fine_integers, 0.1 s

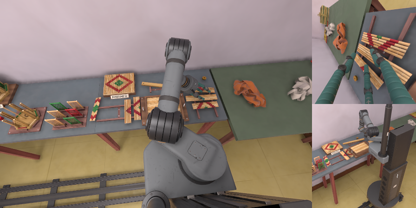R 491 -214 67, -4 -75 -66, -85 37 -37, 55. Base. Head -6 61. Camera 5 162 867, 48 -5 -87, -11 -99 0
49121,-21420,6683,12170,-22084,9773,5518,0,0,0,-1083,10637

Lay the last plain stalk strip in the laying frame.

49226,-21381,6182,12174,-22086,9775,5515,0,-1,0,-1088,10634
